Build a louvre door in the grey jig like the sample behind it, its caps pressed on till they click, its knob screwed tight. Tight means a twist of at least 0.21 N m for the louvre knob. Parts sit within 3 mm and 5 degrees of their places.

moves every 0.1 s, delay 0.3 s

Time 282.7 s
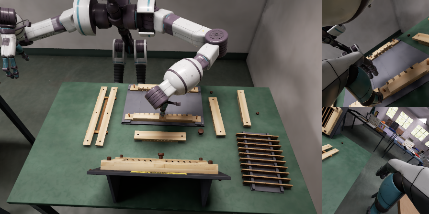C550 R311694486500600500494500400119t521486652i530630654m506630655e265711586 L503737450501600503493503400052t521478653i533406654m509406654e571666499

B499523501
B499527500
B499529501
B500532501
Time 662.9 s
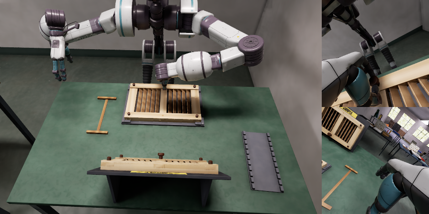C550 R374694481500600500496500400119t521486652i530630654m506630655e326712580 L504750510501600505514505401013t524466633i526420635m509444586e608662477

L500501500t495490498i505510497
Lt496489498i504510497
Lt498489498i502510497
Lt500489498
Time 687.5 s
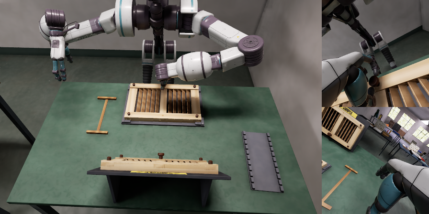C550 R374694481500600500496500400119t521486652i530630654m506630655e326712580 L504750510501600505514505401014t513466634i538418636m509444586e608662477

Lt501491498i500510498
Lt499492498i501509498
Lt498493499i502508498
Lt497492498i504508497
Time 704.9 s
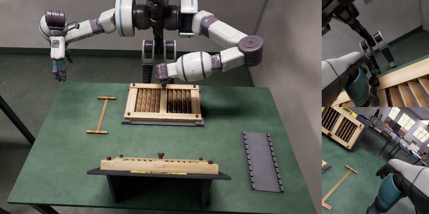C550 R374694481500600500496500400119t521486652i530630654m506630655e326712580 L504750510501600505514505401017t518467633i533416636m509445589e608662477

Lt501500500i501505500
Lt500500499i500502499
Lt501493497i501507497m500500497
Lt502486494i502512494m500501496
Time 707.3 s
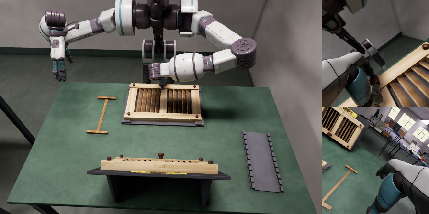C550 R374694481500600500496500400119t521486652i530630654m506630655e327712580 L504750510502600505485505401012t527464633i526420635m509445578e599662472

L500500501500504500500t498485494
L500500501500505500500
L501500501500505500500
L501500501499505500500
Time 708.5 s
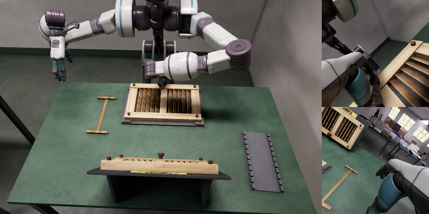C550 R374694481500600500496500400119t521486652i530630654m506630655e326711579 L504750510503600504463505407012t527465633i526420635m509445578e592662469

L500500501500505500500
L500500500500505500500e493496499
L501500500500506500500
L500500500500499500500
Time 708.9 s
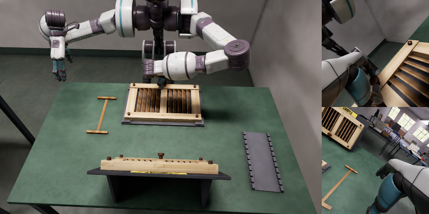C550 R374694481500600500496500400119t521486652i530630654m506630655e326712580 L504750510503600503458504409012t527465633i526420635m509445578e590662468

hold
hold
hold
hold
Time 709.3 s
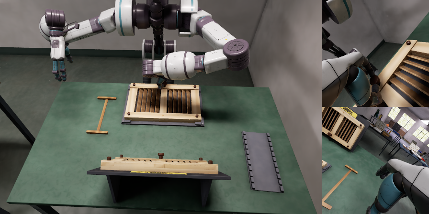C550 R374694481500600500496500400119t521486652i530630654m506630655e327712580 L504750510503600504457505410012t525464633i526420635m509445578e588661468

L500500501500503500500
L500500501500505500500
L500500501500507500500
L500500501500507500500
L500501501500507500500
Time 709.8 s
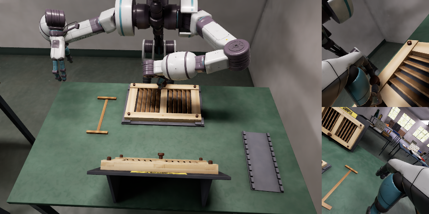C550 R374694481500600500496500400119t521486652i530630654m506630655e327712580 L504750510503600504456505410012t525464633i526420635m509445578e589661468

L501501500500507500500
L500500500500500500500
L500500500500497500500
hold
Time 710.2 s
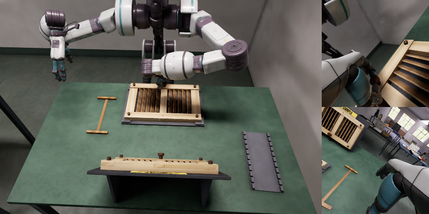C550 R374694481500600500496500400119t521486652i530630654m506630655e327711580 L504750511503600504449505414012t526464633i526420635m509445578e587662467

hold
hold
L500500500500503500500
L500500500500505500500
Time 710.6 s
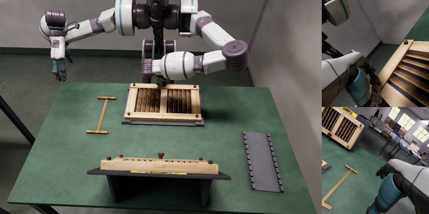C550 R374694481500600500496500400119t521486652i530630654m506630655e327712580 L504750511503600504450505413012t525464633i526420635m509445578e587662467

L500500501500506500500
L500500501500506500500
L500500500500506500500
L501500500500506500500
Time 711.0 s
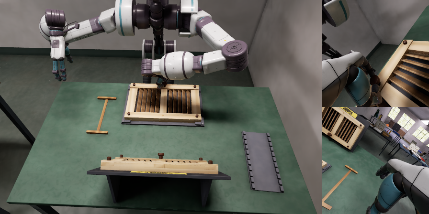C550 R374694481500600500496500400119t521486652i530630654m506630655e327712580 L504750511503600504448505415012t525464633i526420635m509445578e586662467

Le495497499
hold
Lt496486494i503516491
hold
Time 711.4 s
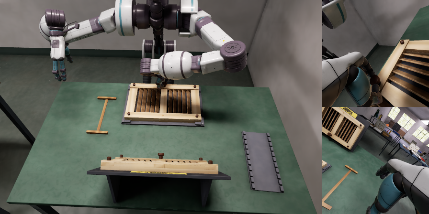C550 R374694481500600500496500400119t521486652i530630654m506630655e327711580 L504750511503600504442505418012t526464633i526420635m509445578e585662466

hold
hold
L500500500
hold
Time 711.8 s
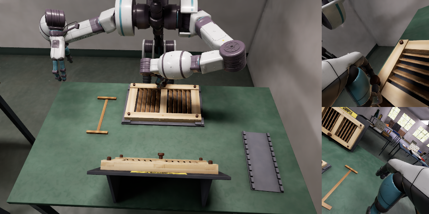C550 R374694481500600500496500400119t521486652i530630654m506630655e327712580 L504750511503600504442505419012t525464633i526420635m509445578e584661466

hold
Lt498493497i502509496
Lt501500500i500501500
Lt500501500i500499500
hold
Lt499501500
Lt499501500i500500499
Lt499505500i499495499m500500501
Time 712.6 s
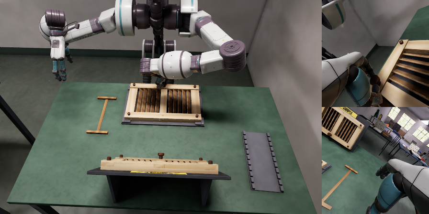C550 R374694481500600500496500400119t521486652i530630654m506630655e327712580 L504750511503600503441505419013t526465633i526419635m509445578e584661466

Lt499510500i499490499m500501507
Lt499513503i498487502m500502509
Lt497510507i498490507m500502509
Lt498504505m500500507
Lm500499505
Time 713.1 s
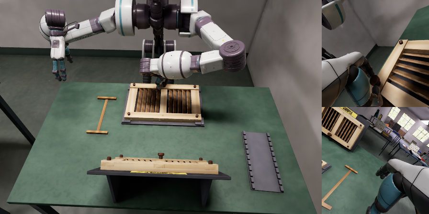C550 R374694481500600500496500400119t521486652i530630654m506630655e327712580 L504750511503600504441505420021t525471633i525413635m509445580e584661466

Lt500500501m500499504
hold
L500495500
L500486500
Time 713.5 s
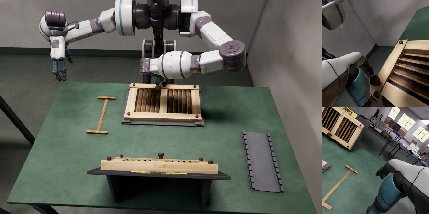C550 R374694481500600500496500400119t521486652i530630654m506630655e327712580 L504750511503600504441505420035t522480639i523403641m509446591e584661466

L500476500e503484503
L500470500e503480504
L500464499e504475506
L500457497e507474507
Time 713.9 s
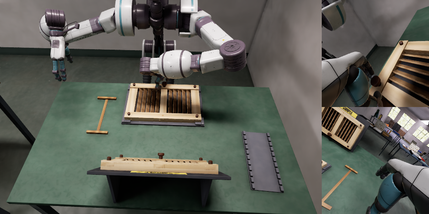C550 R374694481500600500496500400119t521486652i530630654m506630655e327712580 L504748511503600504441505420035t523480640i523403641m509446593e584660466

L499454491e507474508
L498452482e507472509
L499458476e506479508
L498460473e506479508
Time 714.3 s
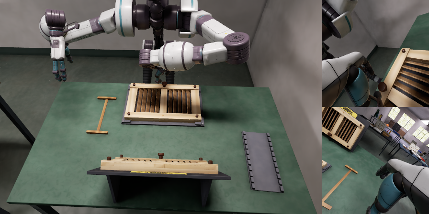C550 R374694481500600500496500400119t521486652i530630654m506630655e326712580 L504734510503600503441505420035t523480640i523403641m509446593e586651468

L498466474
L498474480
L499483486
L500492493
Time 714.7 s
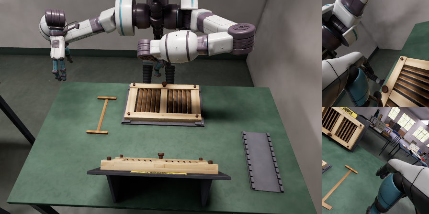C550 R374693481500600500496500400119t521486652i530630654m506630655e327711580 L504715502503600504441504420035t523480640i523403641m509446593e589641472

hold
hold
hold
hold
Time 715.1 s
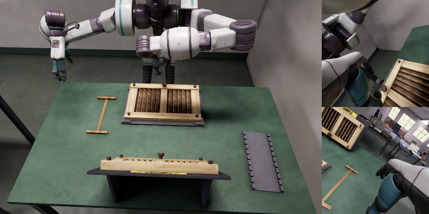C550 R374694481500600500496500400119t521486652i530630654m506630655e327712580 L503708496503600504441505419035t523480640i523403641m509446593e590638473

hold
hold
hold
hold
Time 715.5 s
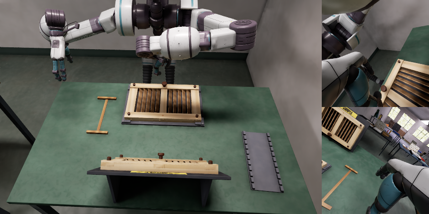C550 R374694481500600500496500400119t521486652i530630654m506630655e327712580 L503708496503600504441505419035t523480640i523403641m509446593e590638473

hold
hold
hold
hold
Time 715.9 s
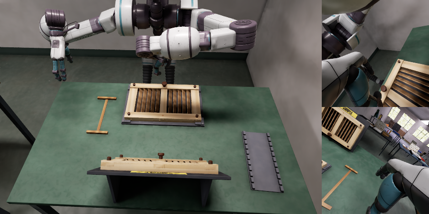C550 R374694481500600500496500400119t521486652i530630654m506630655e327712580 L503708496503600504441505419035t523480640i523403641m509446593e590638473

done
